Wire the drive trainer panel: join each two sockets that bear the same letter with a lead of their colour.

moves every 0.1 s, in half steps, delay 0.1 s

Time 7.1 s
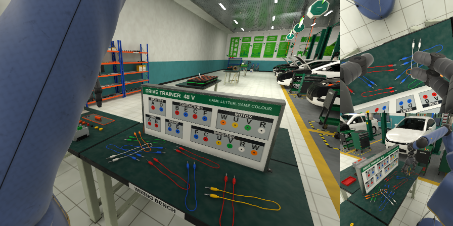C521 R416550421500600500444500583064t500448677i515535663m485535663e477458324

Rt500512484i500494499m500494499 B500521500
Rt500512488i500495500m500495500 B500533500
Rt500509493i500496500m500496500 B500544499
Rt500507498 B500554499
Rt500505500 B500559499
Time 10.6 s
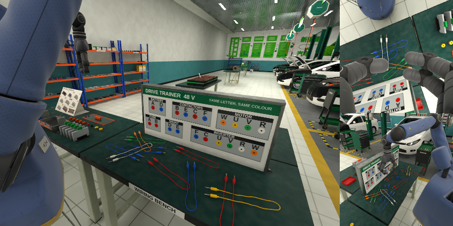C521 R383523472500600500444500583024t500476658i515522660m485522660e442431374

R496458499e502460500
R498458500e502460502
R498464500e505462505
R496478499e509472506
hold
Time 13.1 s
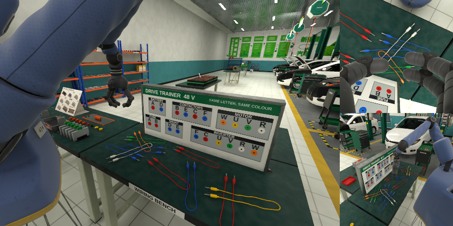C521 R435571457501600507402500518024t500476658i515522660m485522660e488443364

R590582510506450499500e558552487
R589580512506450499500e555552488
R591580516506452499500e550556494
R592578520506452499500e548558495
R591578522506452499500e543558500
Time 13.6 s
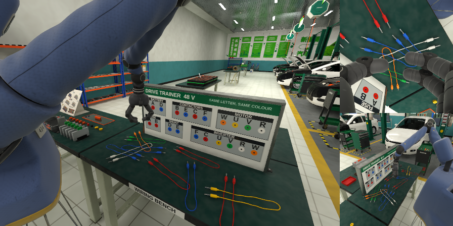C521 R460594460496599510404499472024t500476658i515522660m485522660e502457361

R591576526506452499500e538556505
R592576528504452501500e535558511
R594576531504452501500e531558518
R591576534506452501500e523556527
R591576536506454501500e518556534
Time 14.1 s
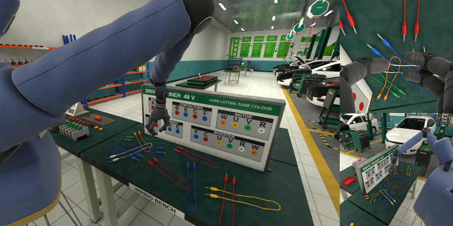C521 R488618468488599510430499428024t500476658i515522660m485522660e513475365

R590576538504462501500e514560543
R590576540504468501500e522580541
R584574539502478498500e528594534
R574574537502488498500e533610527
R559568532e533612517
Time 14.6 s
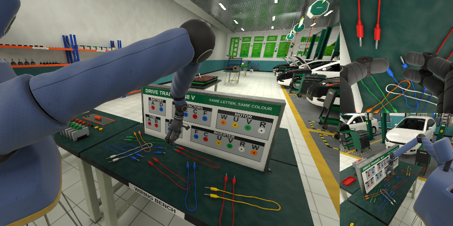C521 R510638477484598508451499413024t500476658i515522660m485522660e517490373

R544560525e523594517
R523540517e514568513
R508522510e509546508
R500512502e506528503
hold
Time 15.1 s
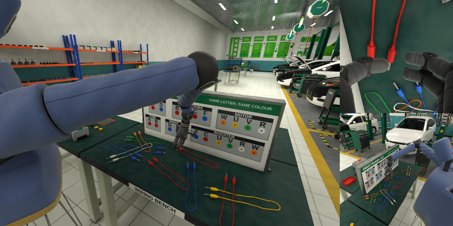C521 R519651482484598509452500412024t500476658i515522660m485522660e523512376

hold
hold
hold
R498496502
R497496504
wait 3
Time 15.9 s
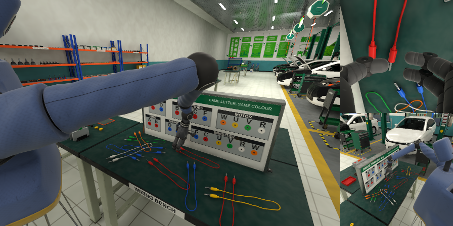C521 R519651482484598509451500413024t500476658i515522660m485522660e523512376

R500506502500504500500
R501516504500508500500
R503524507498510500500
R501528506498508500500
R499526504
R496522499
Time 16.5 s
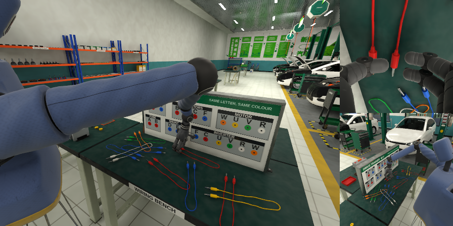C521 R520656483484598509446499416024t500476658i515522660m485522660e523516378

R490512490
R485506483
R487508483
R490510488500500500500t500500501
R495514493
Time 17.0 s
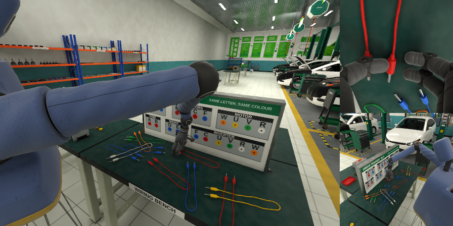C521 R518659481485598510446500416024t500476658i515522660m485522660e525518376

R496518497
Rt500499502
R496518497t500498502
hold
hold
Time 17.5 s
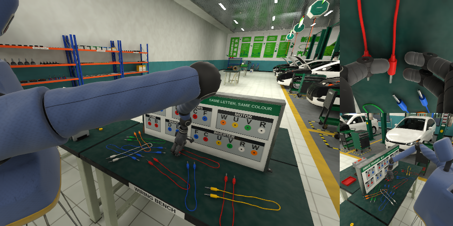C521 R518660480486598512446503416023t500477658i515522660m485522660e526519374

R498510498t500504502i500495500m500495500
R498504498t500505501
Ri500495500m500495500
Rt500504500i500495500m500495500
Ri500495500m500495500
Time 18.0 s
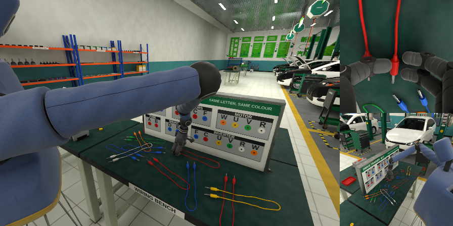C521 R518660480486598512446502416014t500482658i515518660m485518660e526519374

Rt500502501i500495500m500495500
Rt500498501i500495500m500499500
Ri500495500
R496502499t500499500i500500499
R498494500t500507497i500496497m500494497
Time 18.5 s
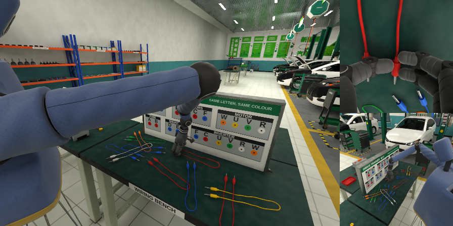C521 R518660480485598511446501416006t500484658i515511660m485514660e525519375

R500484498500500500500t500514492i500491494m500488493
R500474492t500519488i500486492m500483490
R498472481t500516490i500488494m500486492
R494482466t500514492i500490495m500487494e507484477
R490496449
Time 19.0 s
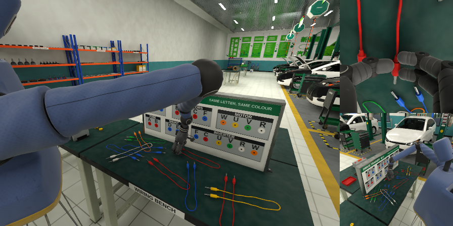C521 R518656478485598511446501416006t500485658i515511660m485514660e526516372

R491500431t500514491m500487493
R497496420500506500500
R509480424498526500500
R521464435498548500500
R534450452496566499500t500515490i500489494m500486492e517492424
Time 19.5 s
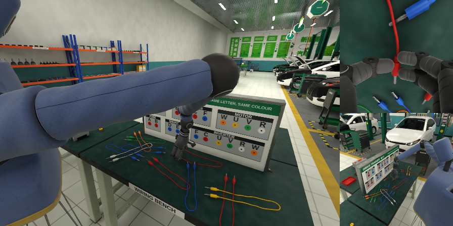C521 R519654458487598512435501424005t500485659i515511660m485514661e533512349

R545444466496576499500t500517489i500488493m500484491e510488441
R556444485496582499500t500518487i500486492m500483490e506492458
R564448496496584501500t500519486i500486491m500482489e503496476
R569458510496582501500
R571466522494582499500
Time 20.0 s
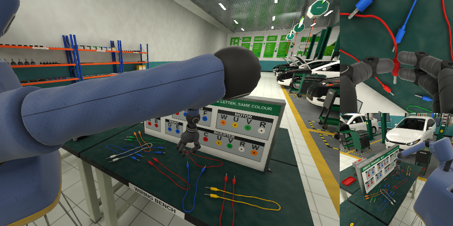C521 R532641452497599516402500480005t500485659i515511660m485514661e534509339

R565478531494576499500
R557488540496566499500e494516550
R547494542498544500500
R537494542500524498500
R524498531500512498500
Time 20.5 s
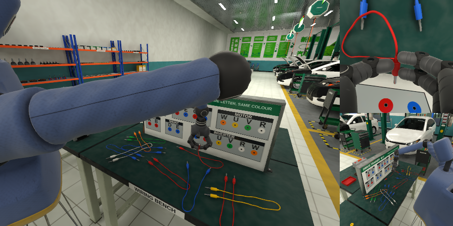C521 R550636460504599512409499542005t500485659i515511660m485514661e533512348

R514498521t500518488i500487493m500484491
R506498511t500515490i500490494m500486492
R499496504t500514491i500491495
hold
hold
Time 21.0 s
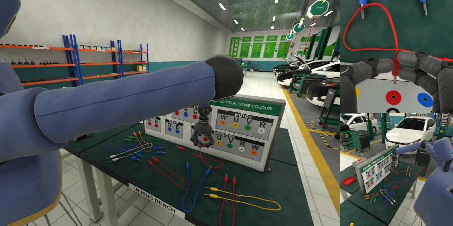C521 R554636465505599511412500547005t500485659i515511660m485514661e532514353

R498496508503502496500
R501492515505506495500
R503490517507506495500
R504490519507506495500
R506492522505506497500
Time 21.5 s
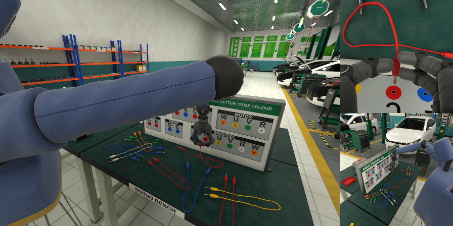C521 R555635468509599514413500549005t500485659i515511660m485514661e532514353

R508494524503504496500
R508500522502502498500
R508502520
R509500518
R508498520e493504527
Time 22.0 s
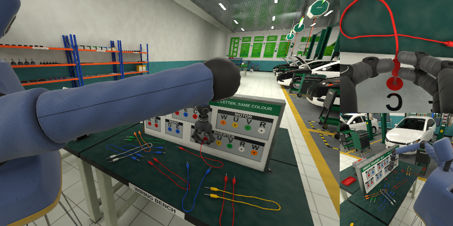C521 R558635474511598517415500552005t500485659i515511660m485514661e532516356

R510498522t500516489i500489494m500485492
R513496527t500518487i500488493m500483490
R513500525t500520486i500484490m500481489
R513498527
R510500522
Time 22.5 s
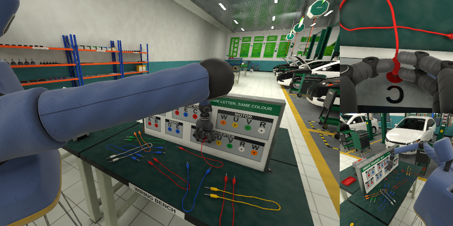C521 R561635478510598517415500552005t500485659i515510660m485514661e530516362

R508500520m500481490
R508500520
hold
hold
R502498509500500500500t500518488i500486492m500483491
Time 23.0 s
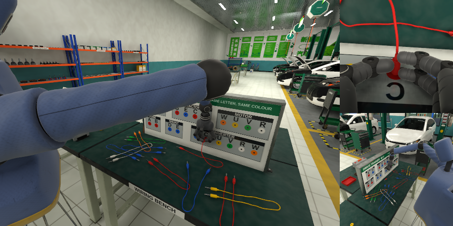C521 R562635479511598517414500551005t500485659i515510660m485514661e529517364

R498496502t500508494i500496496m500493495
R496496499t500496498i500508499m500504498
R494494501t500491500i500512500m500508499
R491488496t500490501i500513502m500510501
R486484489t500494501i500507501m500510502
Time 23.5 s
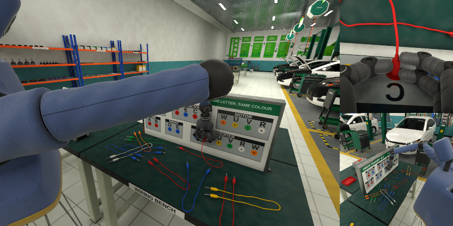C521 R562635479510598517414500551012t500481657i515516659m485515658e530516362

R478482475m500507501
R472480464m500501500
R465480452t500501500m500498500e509482453
R452484442500496500500i500499500
R436494430498480500500
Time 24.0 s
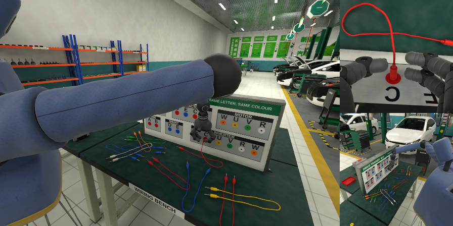C521 R556631471511598517414500551026t500475658i515523660m485524660e532512353

R428504421498464502500
R426516420498452502500e513498425
R425530424498446502500e509498434
R432544434497446504500
R444554444497450504500
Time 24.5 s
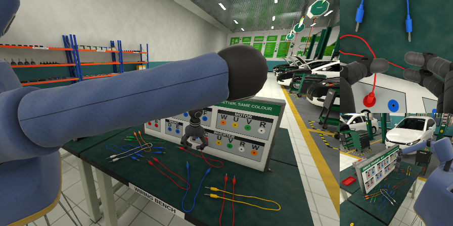C521 R538634451505598519402502520024t500476658i515522660m485523660e535509333

R461560462498462502500
R478558479498478502500
R487542491
R494524497500498500500e503516505
R496510499
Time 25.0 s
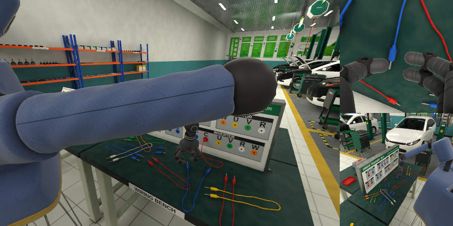C521 R529649442499598518400500491024t500476658i515522660m485523660e537516328

hold
hold
R498496500
R498498500
R502506502
R506514503
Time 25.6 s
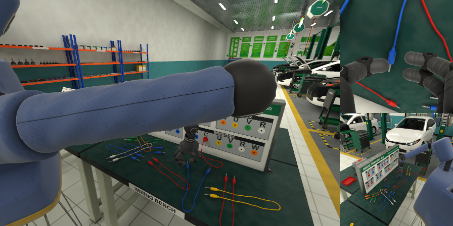C521 R529651441499598518400500491024t500476658i515522660m485523660e537516328

R507522504
R506524503
R502524502
R498520500t500503500i500496500m500496500
R498516500500500500500t500504500i500495500m500495500
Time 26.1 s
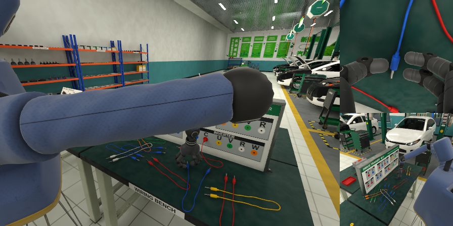C521 R531657442498598518400500490024t500476658i515522660m485523660e537521330

R498514500t500504500i500495500m500495500
R498510502t500503500i500495500m500495500
R498506502t500503500i500495500m500495500
R498502500t500503500i500495500m500495500
Rt500504500i500495500m500495500
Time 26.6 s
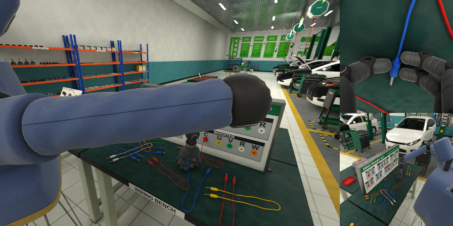C521 R531661442498598518400500490012t500481659i515515660m485515660e538523331

Rt500504500i500496501m500495500
Rt500500499i500500501m500499500
R498500502t500504498i500497499m500496498
hold
hold
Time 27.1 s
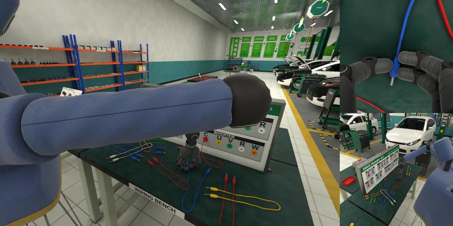C521 R531661442498598518400500491007t500483659i515512660m485512661e538523331

R498492500i500497499e498492502
R498484498t500505498i500496499m500496498e498490498
R497474495t500506497i500496498m500495497
R497464495500502500500
R497458495498506500500
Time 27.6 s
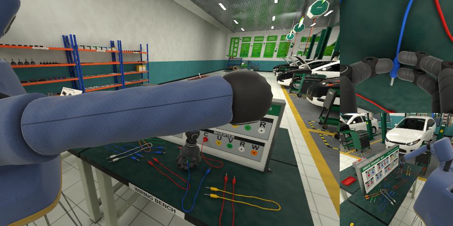C521 R531658442498598518400500490006t500483659i515511660m485512661e537521330

R498446498498510498500t500507497i500495498m500494497
R498430502497520495500e492458498
R498418510497528495500t500508496i500494497m500493496
R497424528495528495500
R499444547495528495500t500509495i500493497m500492496
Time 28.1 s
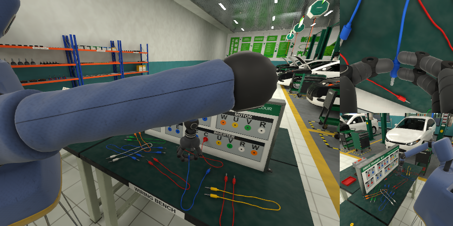C521 R531642442503598517400503505006t500484659i515511660m485512661e536511328

R503466576493530495500
R506488595493534495500t500510494i500493496m500491495e478498620
R513498600493534493500
R518500593495530493500t500511494i500492496m500490495
R520500573497518495500
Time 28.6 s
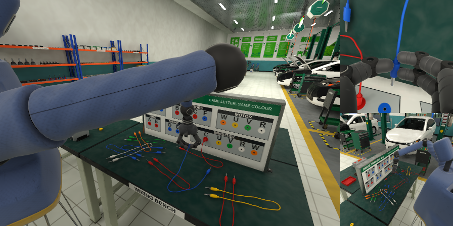C521 R533635462512599509406508534005t500484659i515511660m485512661e531508353

R520500553498508498500t500512493i500491495m500489494
R518498534
R510498522
R504498513500500498500t500513492i500490494m500488493
hold
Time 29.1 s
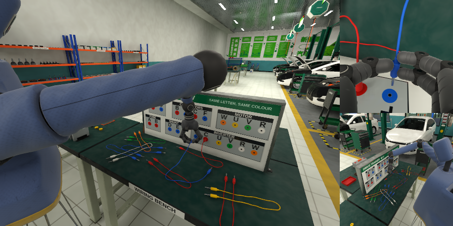C521 R539635476514599506410510542005t500484659i515510660m485512661e526511369

Rt500514491i500489494m500487493
R496498499
hold
Rt500516490i500489493m500486492
R499496504502502498500
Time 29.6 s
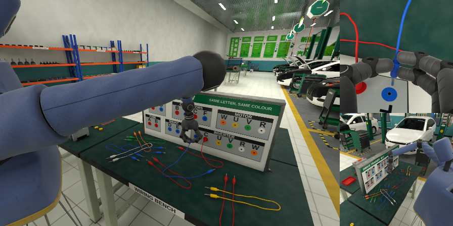C521 R539635476514599506410511542005t500484659i515510660m485512661e526511369

R504494511504504499500
R507494516504504499500t500517489i500487492m500484491e495502513
R510494520502504498500e495506515
R510496520e494510519
R508502520t500518488i500486492m500483491
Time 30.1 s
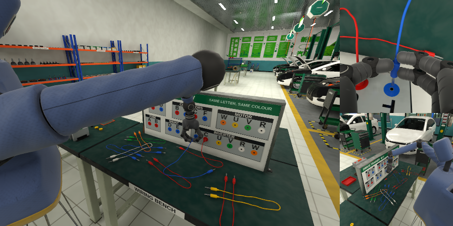C521 R541635480515598508411510545004t500484659i515510660m485512661e525511371

R507502518500500498500
R508498520t500519488m500482490
R510496520t500520487i500486491
R512496523
R513496525t500521486i500485491m500481489
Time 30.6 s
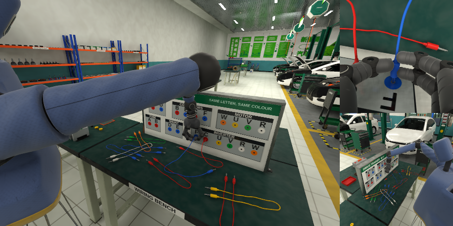C521 R544635484516598508412511545004t500484659i515509660m485512661e524512374

R513498525
R513498525
R511498525
R514498523
R512498523502500498500
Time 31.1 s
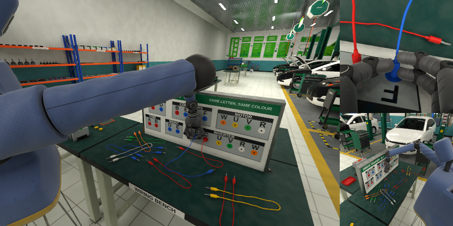C521 R546635488516598508412511546004t500485659i515510659m485512661e522514379

R512498521
hold
hold
R504498509t500519487i500486492m500483489
R498496500500500500500t500508494i500496497m500494494
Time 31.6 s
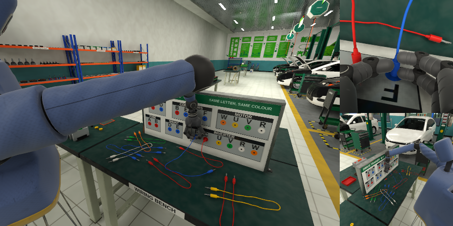C521 R546635488516598508412511546004t500485659i515510659m485512661e522514379

R498496498t500496499i500508500m500506498
R496494497500500500500t500491501i500512501m500510499
R491488492t500490501i500513502m500510500
R487482481t500494500i500507501m500509500
R490474466m500503500e510482469
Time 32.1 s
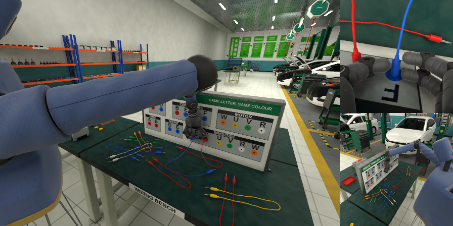C521 R546634487516598508412510546024t500476659i515522660m485522660e524512376

R496468450t500500499e515478454
R509462433502498502500t500501500i500499500m500498500e521476435
R524460417
R544462403502496502500
R558470391503494505500e529488385
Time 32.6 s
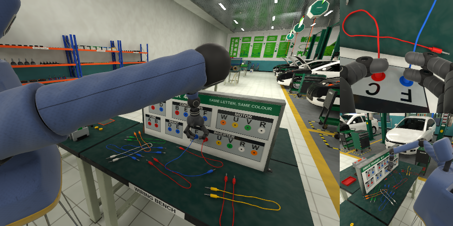C521 R549625469515598510411509545024t500476659i515522660m485523660e530505354

R567482389503494505500e525496385
R570494392503494505500e521508394
R574506394503494505500e518518400
R573520396503494505500e515524405
R573536400503494505500e512532417
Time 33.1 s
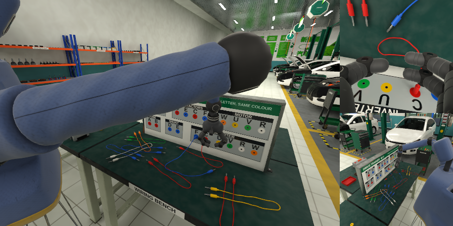C521 R567623442511598514409505541024t500476659i515522660m485522660e534504329

R570548404504494503500e510538427
R566562411504496503500e510546441
R556570423502496502500
R542572443
R525564464
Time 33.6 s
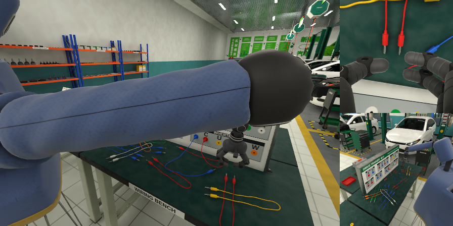C521 R586639417506598517407500536024t500476659i515522660m485522660e537514310

R510548482500500498500
R502528492
R498512498
R498500500
hold
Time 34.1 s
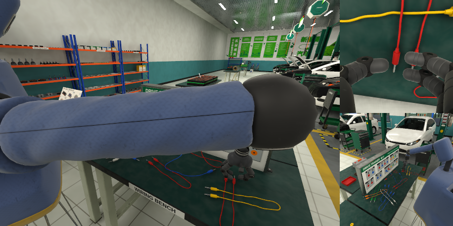C521 R590651412506598517406500535024t500476659i515522660m485522660e538521307

hold
R497506504500496500500
R497516506500494500500
R497524506500494500500e504514523
R497524506500496500500
R497522504
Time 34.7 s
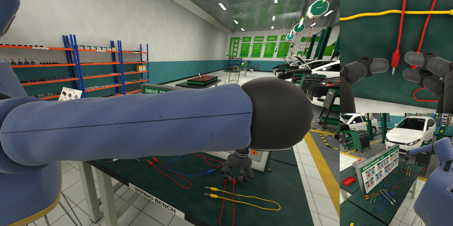C521 R590654413506598517405500532024t500476659i515522660m485522660e538522309

R498520500
R509512498
R517506495t500504500i500496500m500496500e503526505
R516506493i500495500e503526505
R509506496t500504500i500495500m500496500e502516502
